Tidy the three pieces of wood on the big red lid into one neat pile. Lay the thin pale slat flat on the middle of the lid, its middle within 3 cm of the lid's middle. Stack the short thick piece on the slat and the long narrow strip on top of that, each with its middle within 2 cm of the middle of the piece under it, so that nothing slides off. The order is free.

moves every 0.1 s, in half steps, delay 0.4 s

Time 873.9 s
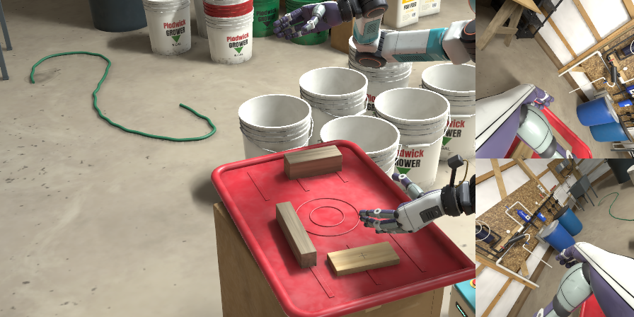C531 R525658676426519436439520576093t515490622i521603619m504605623r487605619l472601598e590703741 L564709554441514579569459559093t515510622i521397619m504395623r487394619l472399598e659754555

hold
L501508507497504502500t500499500r500503500l500502501
L498522517489510506500t500489502i500505502m500503501
L496528521482514509500t500499500i500501501m500502500r500501500l500501500
L495526519477520513500t500493501i500503501m500502500r500501500l500500501
R503498500 L495522516474524515500t500482501i500508502m500506500
L495518514473524514500t500501500i500501501m500499500
L495518514473522514500t500508498i500498499m500499499
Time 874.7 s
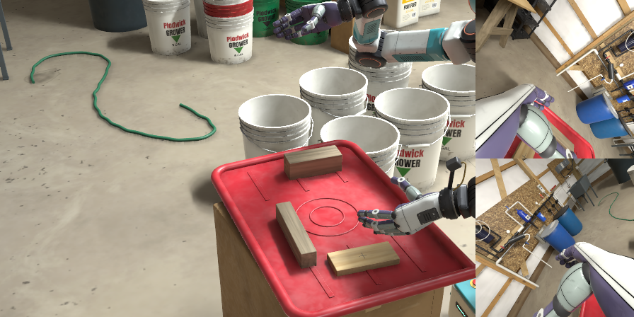C531 R524658676426519436439520576093t515490622i521603619m504605623r487605619l472601598e590703741 L564712556444517581573464558092t515505623i521399620m504396623r487397619l472400599e660755556

R500498500 L497518515473522514500t500512498m500498500
L498518514474522515500
L498518514474524515500
L497520515473524514500
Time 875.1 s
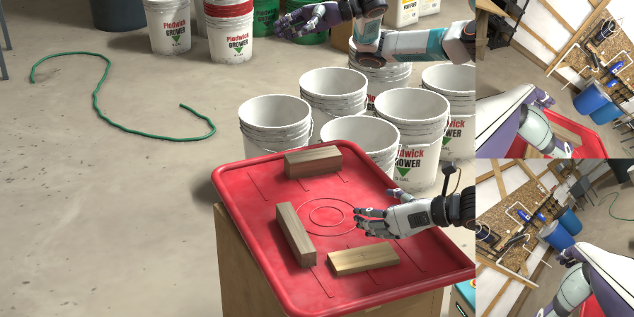C531 R525658676426519436439520576093t515490622i521603619m504605623r487605619l472601598e590703741 L563717560456528585585483549082t515498624i521403621m504399623r488398620l472400600e663755555

L495518514473522514500
L495516514474522515500
L495518514474524515500
L497520515473524514500
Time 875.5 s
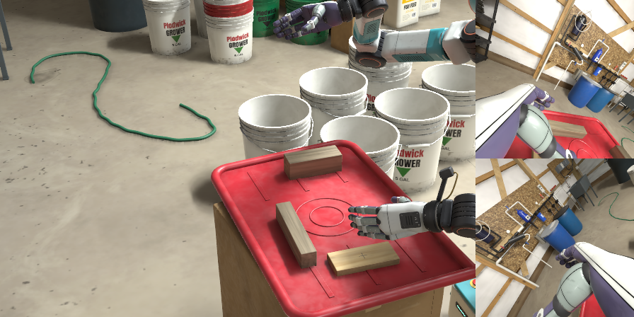C531 R525658676426519436439520576093t515490622i521603619m504605623r487605619l472601598e590703741 L562722563468541585594502535093t515507622i521400620m504398623r488398620l472400600e663754552

L498518514473522514500
L498518514471522515500
L498520514473524514500
L498520514474524515500e488496497
